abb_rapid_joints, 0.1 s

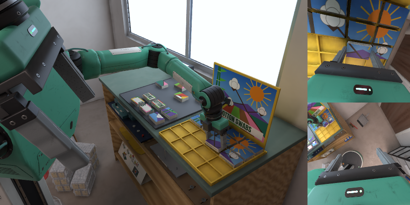R joints -1 122 45 114 -47 87 -151, 409 -298 520, 34 19 -92, 30 -95 -8, 110. L joints 82 45 -93 95 -104 76 -88, 648 245 46, 16 0 -99, 63 -77 10, 74. Torso joints 612. Base. Camera 537 -505 673, -15 84 -51, 99 15 -5
T_ROB_R: MoveAbsJ [-0.7,122.3,45.3,114.0,-46.7,86.6,-150.9], vmax, fine, tool0;
T_ROB_R: g_MoveTo 110.0;
T_ROB_L: MoveAbsJ [82.1,44.7,-93.4,95.1,-104.2,75.7,-87.6], vmax, fine, tool0;
T_ROB_L: g_MoveTo 74.4;
Set_torso [612.5];
Set_base [0.0,0.0,0.0];

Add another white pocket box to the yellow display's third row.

T_ROB_L: MoveAbsJ [81.6,44.9,-93.4,95.0,-103.8,75.3,-88.0], vmax, fine, tool0;
T_ROB_L: g_MoveTo 72.0;
